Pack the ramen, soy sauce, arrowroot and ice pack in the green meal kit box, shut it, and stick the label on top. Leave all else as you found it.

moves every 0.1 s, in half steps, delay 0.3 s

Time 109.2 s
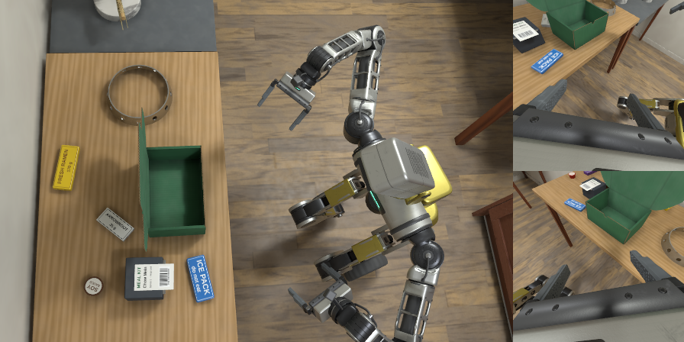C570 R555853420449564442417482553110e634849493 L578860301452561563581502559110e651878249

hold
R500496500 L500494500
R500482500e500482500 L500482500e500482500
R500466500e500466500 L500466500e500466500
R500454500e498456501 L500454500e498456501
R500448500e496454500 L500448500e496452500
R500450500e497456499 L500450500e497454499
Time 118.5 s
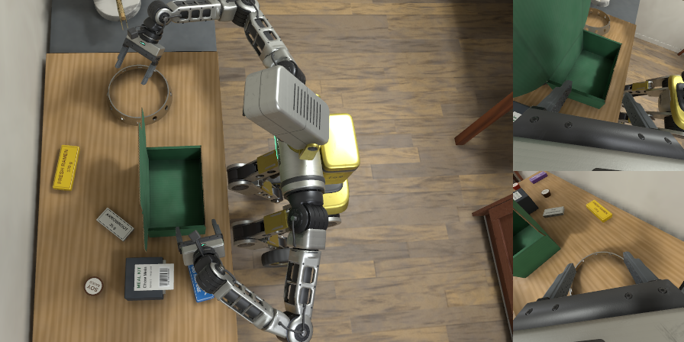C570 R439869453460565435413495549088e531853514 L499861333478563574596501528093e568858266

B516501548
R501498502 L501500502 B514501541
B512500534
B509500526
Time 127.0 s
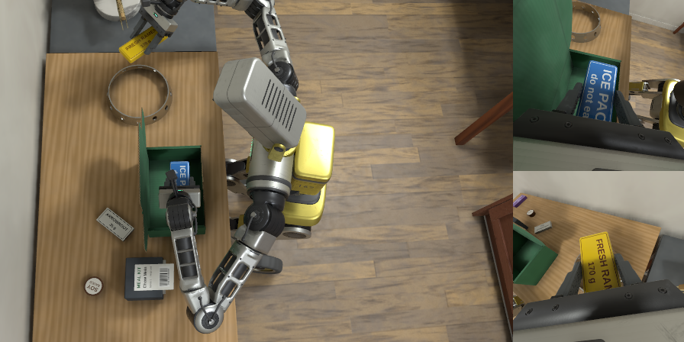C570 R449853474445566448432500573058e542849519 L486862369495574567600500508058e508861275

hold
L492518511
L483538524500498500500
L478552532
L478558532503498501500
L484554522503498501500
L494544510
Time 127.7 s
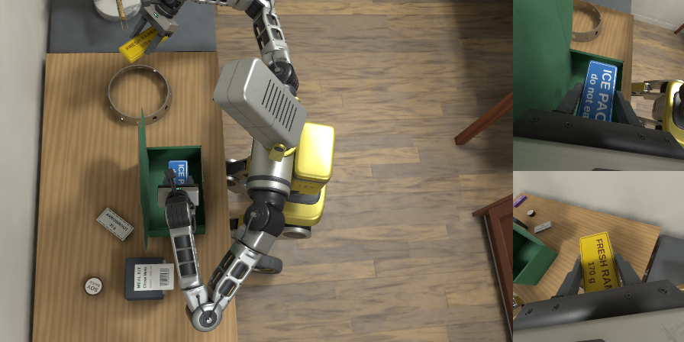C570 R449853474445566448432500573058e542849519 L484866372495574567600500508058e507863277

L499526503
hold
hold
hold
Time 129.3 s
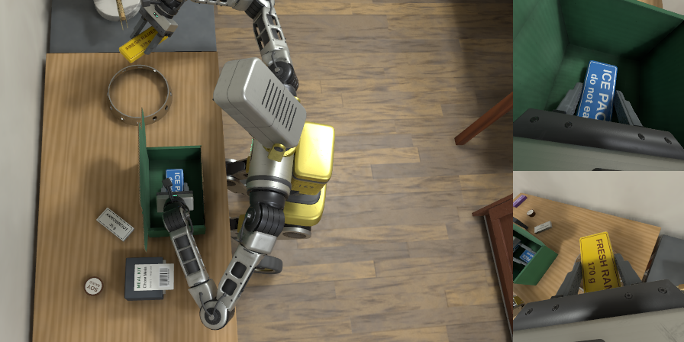C570 R449853474445566448432500573058e542849519 L481906378494573568600499510058e517878278

hold
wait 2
R517506473500488500500 L500476500
R537512440500478500500 L501448497
R550516418500470500500 L503422492
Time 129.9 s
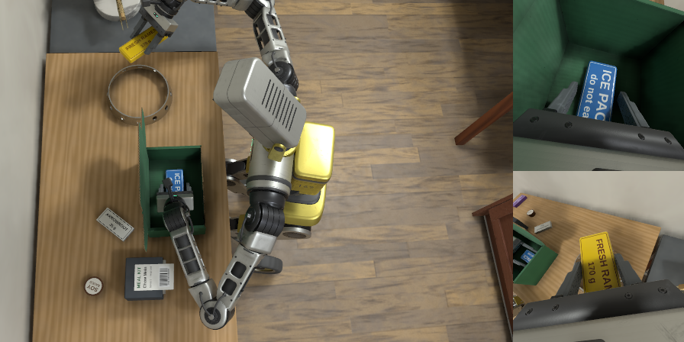C570 R449853474445566448432500573058e542849519 L481906378493574567600500510074e517878278

R556518408500464500500 L503408485500500500503
R558520400500462500500 L506402472499500498500
R557520396500462500500 L510404459
R552520396500464500500 L514408450498500496500
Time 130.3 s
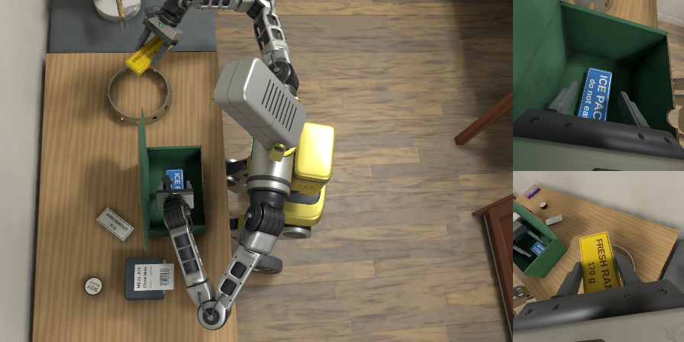C570 R456855463453566441422500563058e543850519 L481896377493574567600500510074e514875277

R548520396500466500500 L514412445
R543520396500468500500 L512414440498498496500
R540518394500470500500 L510414436498498496504
R534518392500472500500 L507416435
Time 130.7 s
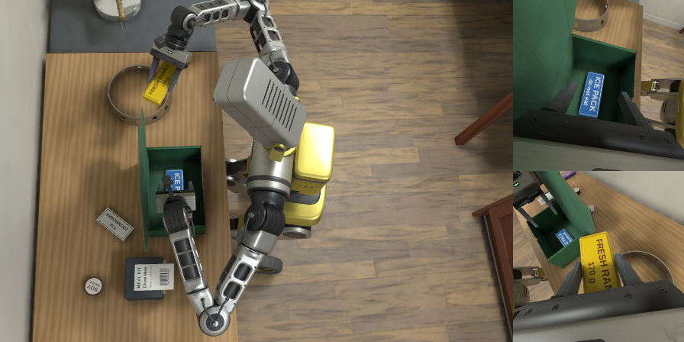C570 R468860441471566431408500539058e537853517 L483875369494574566599499510077e514863273

R527518391499474498500e425520451 L503418433501498497503
R521518392499478498500e423512443 L497420429501496497500
R516518392500480500500e425514433 L490422429501496497503
R513518390498482501500 L478428428503494496500
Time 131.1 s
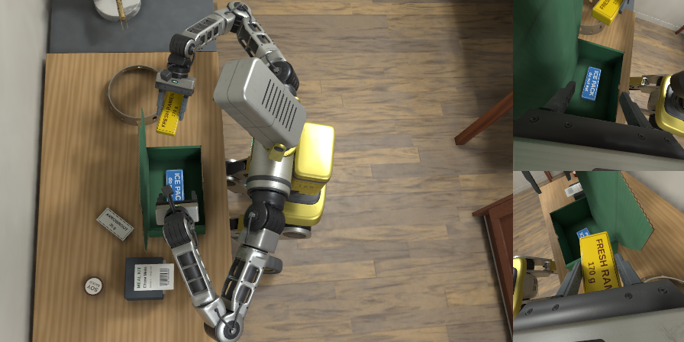C570 R476864417487566426401500517058e523859510 L485856355495575565599497511081e521851267

R511518391498486501500 L463436429504492498503
R508518394500488500500 L443454433506492499500
R507518397500490500500 L423470439509490500504
R504520408498492501500 L408492449510486502500
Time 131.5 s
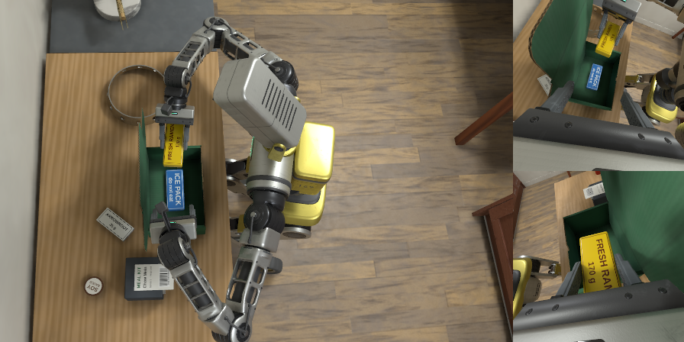C570 R480868393500566425400500500058e506862495 L483839340494575566599495515086e525845265

R503522424498496501500 L401514461511486503503
R501526450500498500500 L398534477509486504500
R500530473 L399548487506488503500
R499520489 L407564499505490504500
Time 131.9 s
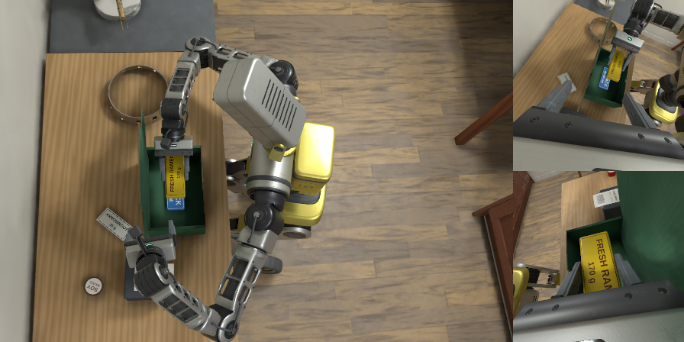C570 R482873371506566425400500492058e495864477 L468831326488570570597494522093e516848268

R499506498 L419576508502492504505
L435588518499494503500
L449594529495496503503
L465600536492498502500
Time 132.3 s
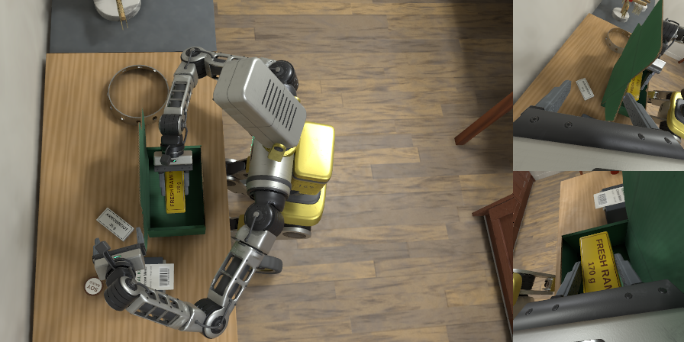C570 R482878363507566425400500491058e493867471 L447840323481565573596495529096e510853272

L476600540491502500500
L486600543490504498500
L494598544488504499504
L501594545488504499500
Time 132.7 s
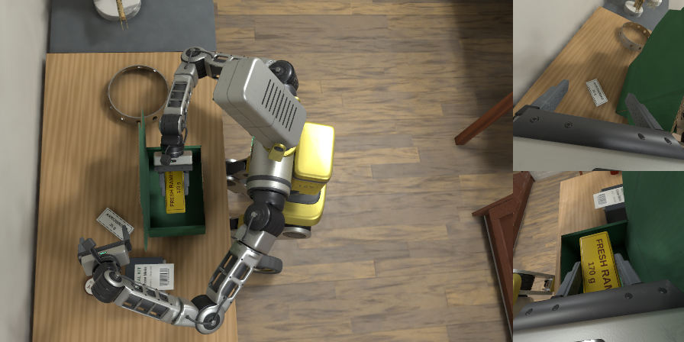C570 R482878363507566425400500491058e493867471 L436860328478567571595497532104e508860275

L502590544488504499500
L502580539490504498500
L501568533493504499500
L499554525496502500500
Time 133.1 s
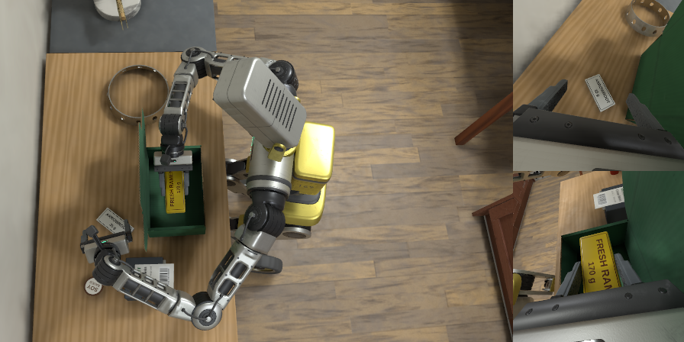C570 R482878363507566425400500491058e493867471 L434882338481573566596499529108e508867278

L499542519
L498524510
hold
hold
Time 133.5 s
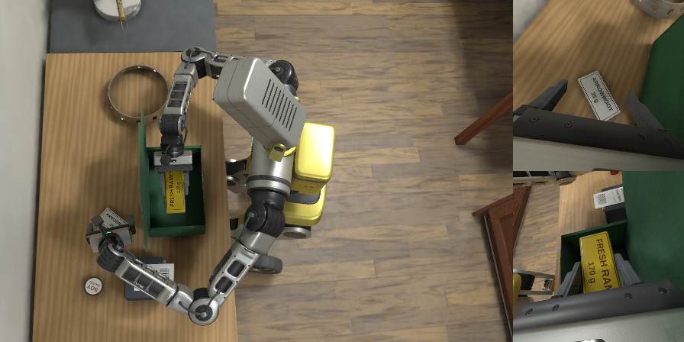C570 R482878363507566425400500491058e493867471 L434897345483576562596500526108e507873281

hold
hold
L501512502
L502528504500502500500
L503534505
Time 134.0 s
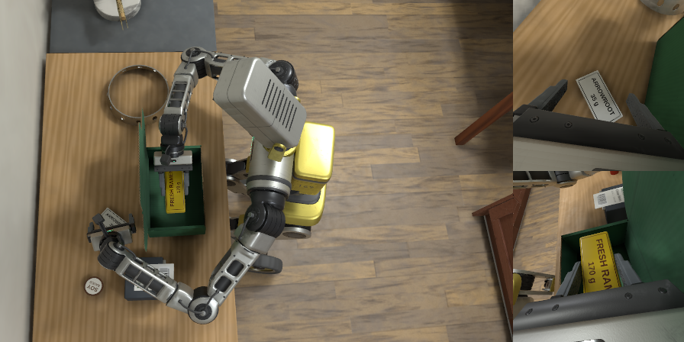C570 R482878363507566425400500491058e493867471 L434900346483577562596500527108e507874282

L499528503498502501500
L493518490
R500504500 L484506479
R500520500 L479500473
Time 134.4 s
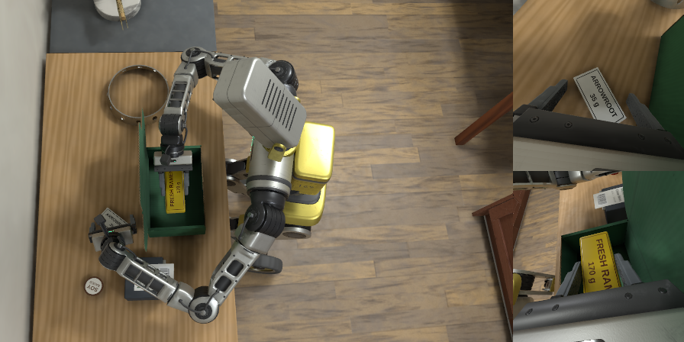C570 R482878363507566425400500491058e493867471 L434905347484577562597500526108e507875282

R500542500 L475500470
R500562500 L474500471
R500572500 L472500472
R499568503 L473500474
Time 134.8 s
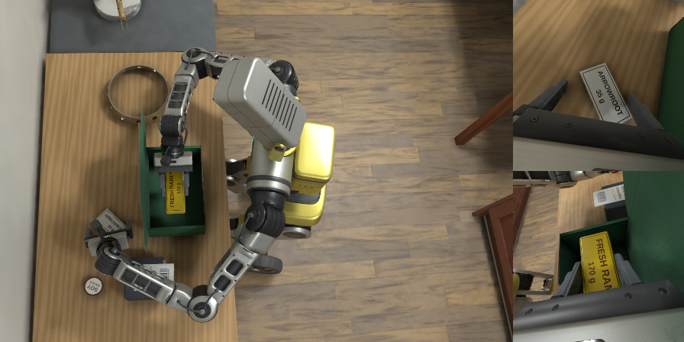C570 R482881363507566425400500491058e493868471 L431907342484577562597500525108e507876283

R499556503 L471500475
R500542500 L472500476
R502532499500498500516 L474500480500500500500
R500516500 L483500489
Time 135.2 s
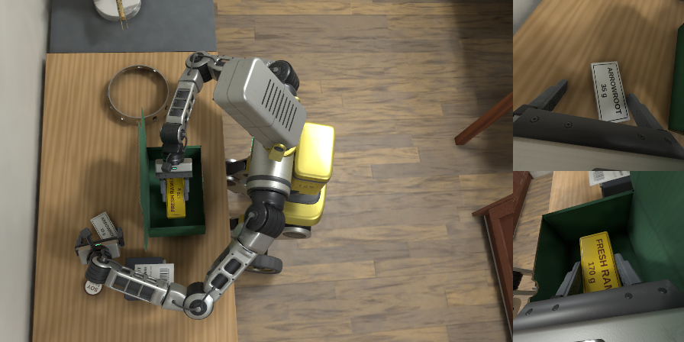C570 R482896363507566425400500491058e497875472 L425907336484577562597500525108e503875285

R500504500 L494500497
hold
hold
hold
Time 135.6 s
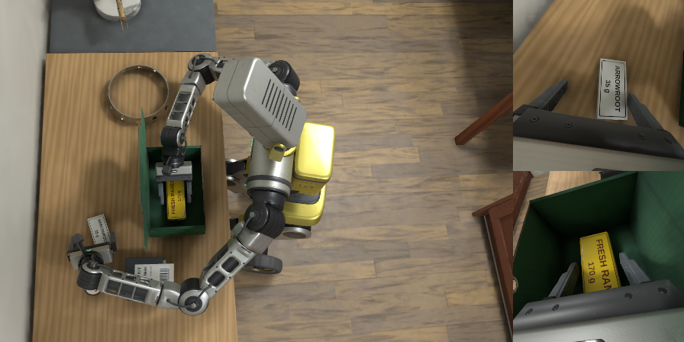C570 R482902363508565425400500490074e499878472 L420907333484577562597500525108e500874288

L504500507505496502500
L510500515511492503500
L516500521513490504500
L516498526515488503476
L514500522513488504500
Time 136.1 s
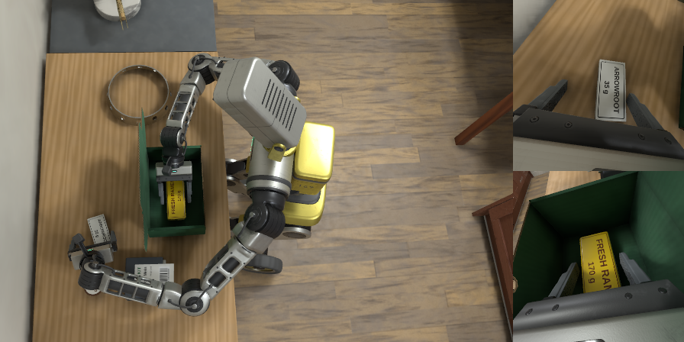C570 R482902363508566425400500490074e499878472 L421907334482575564596500527108e500874287

L511500517512492505500
L507500510508496503500
hold
hold
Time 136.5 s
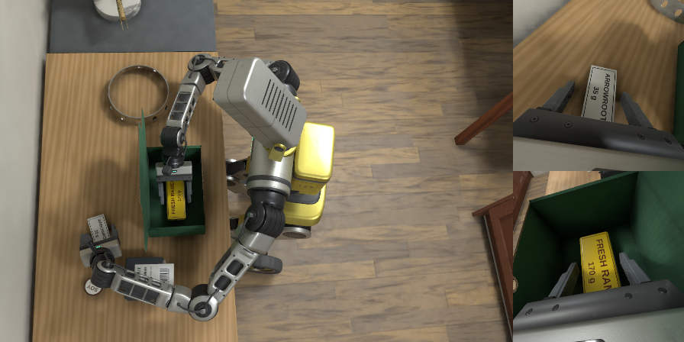C570 R482902363508566425400500490074e499878472 L424907339474568569594500535084e507877284

L500500500500500500465
hold
hold
hold
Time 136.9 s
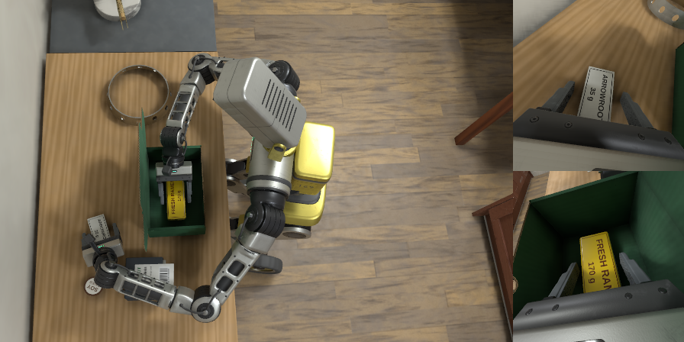C570 R482902363508566425400500490074e499878472 L425907340473566570593500536084e509878283

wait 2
R500478500 L500478500
R499454503 L503452501
R499430507498502501500 L506424503
R501420520 L511408503
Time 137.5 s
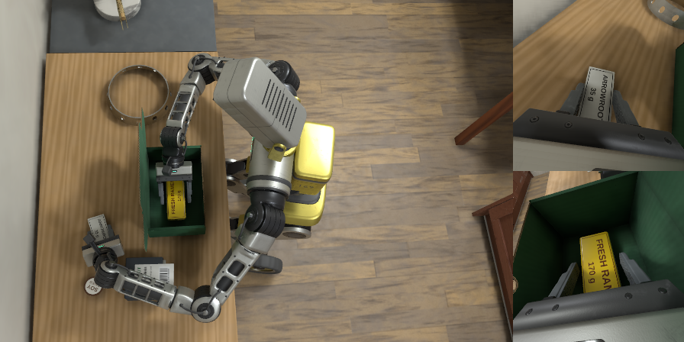C570 R482902363508566425400500490074e499878472 L425907340473566570593500536051e509878283

R501428549497504499500 L513398504
R499446577497508499500 L516396505500502500500
R497462594496508500500 L518394509
R499472598493508499500 L519394506
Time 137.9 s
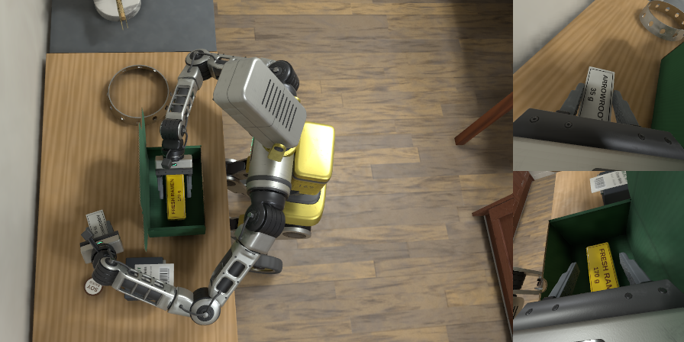C570 R482888365507565424400500491074e497872474 L426892340473566570593500536051e508873281

R500478599495510498500 L520394508
R499480602496510500500 L521394510500502500500
R498482600496508500500 L523396510
R499482593495508498500 L525398509
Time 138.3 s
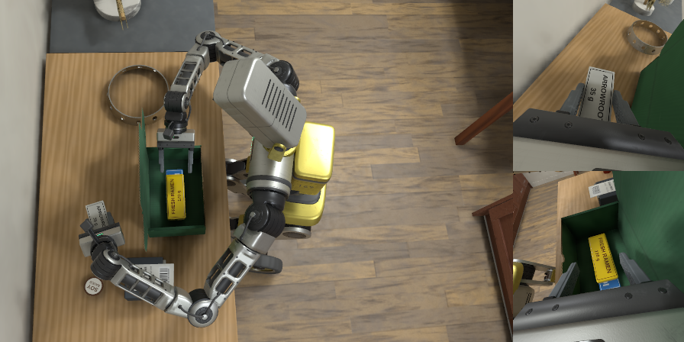C570 R482879384502562422400500497074e505869491 L430869341473566570593500535051e504865279

R499482581496506500500 L530398509502502499500
R498486571496506500500 L533398512
R499488559497506499500 L539402514500502500500
R500490547 L544404515500504500500
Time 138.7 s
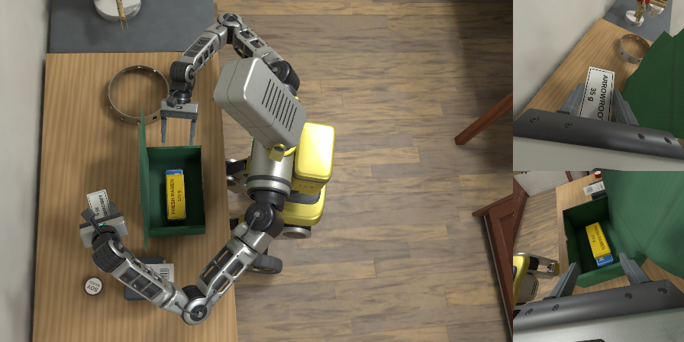C570 R482874406496559420400500505074e522866507 L435846343474566570594500535051e499857281

R499494525498502501500 L553410520
R499500507e509500504 L564420523500504500500e492450506
R500500500500500500500e501496502 L578440529500504500500e504460498
R500500500 L587460534500506500500e508472494
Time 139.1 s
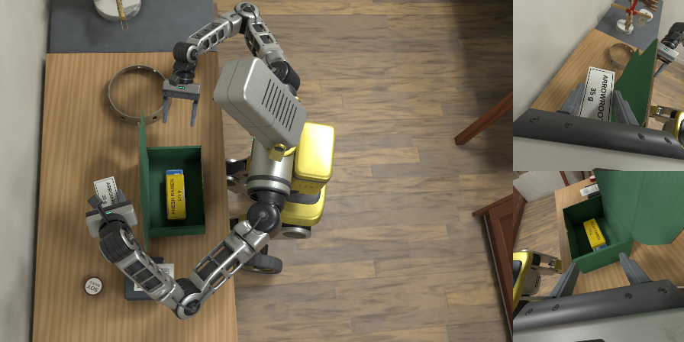C570 R482871419493558419400500508074e533862514 L443824346475566571594500533051e493846284

L592490538500508500500e509496491
L589522542502508499500
L578552543502508499500
L564572541500510500500
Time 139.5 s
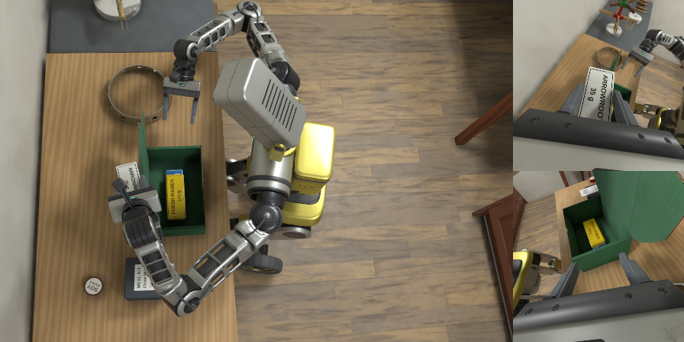C570 R482871420493557418400500509074e534861515 L460811352477566572595500530051e493837285

L544588538500510500500
L530598536502510499500e530558480
L519602533502510499500e530560484
L511602530500508500500e531556486
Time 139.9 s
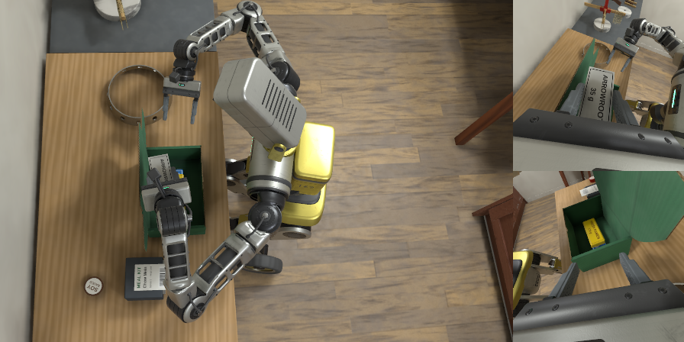C570 R482871420493557418400500509074e534861515 L477820361481566573597500524051e496843281

L506602529500508500500e534548487
L500602527500508500500
L498600526500508500500
L496596522500508500500
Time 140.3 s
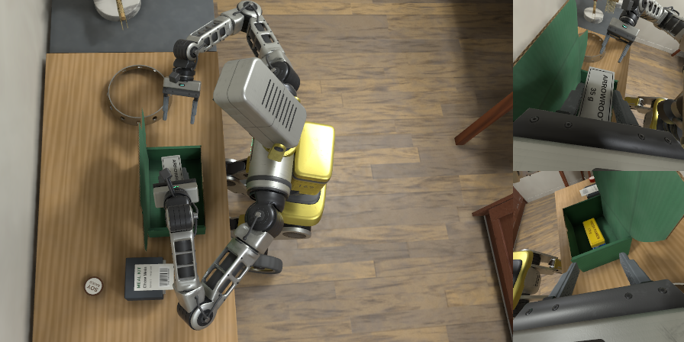C570 R482871420493557418400500509074e534861515 L482842369486566574598500518051e503855277

L495586521500506500500
L497574515500504500500
L498560510
L498546505498502501500
